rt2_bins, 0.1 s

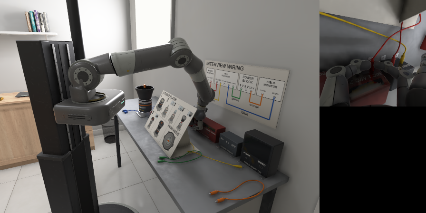R 523 477 39, -21 35 -91, -52 75 41, 5, tips 0 -16 157, 30 126 155, 0 12 160, -30 125 157. Base. Camera 463 -691 579, -14 93 -33, 99 15 1

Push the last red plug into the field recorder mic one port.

0 128 128 128 128 128 128 232 128 125 128 128 128 128 128 131 128 128 128 128 128 128 128
